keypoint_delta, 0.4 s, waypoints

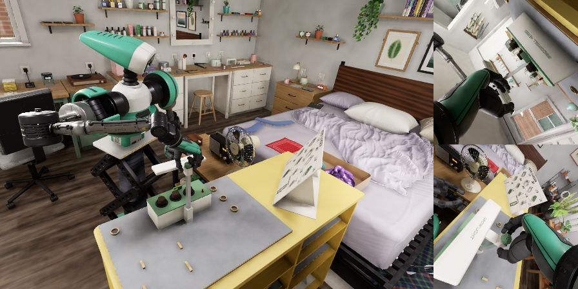R -76 508 747, 0 100 -1, 83 0 56, 35, tips 15 22 124, 24 72 125, 6 72 125, -10 41 65, -22 40 59. L -106 586 939, 86 0 -51, 51 0 86, 30, tips 15 -24 124, 23 -70 125, 6 -70 126, -10 -40 66, -21 -39 60. Base. Camera 1583, 3 48 88, 100 -6 0

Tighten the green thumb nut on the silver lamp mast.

R500502500511501508489501492t500506500i500491500m500493500r500499501l500500500 L500500500498499496503499504t500500500i500500500m500500500r500500499l500500499 B500500500
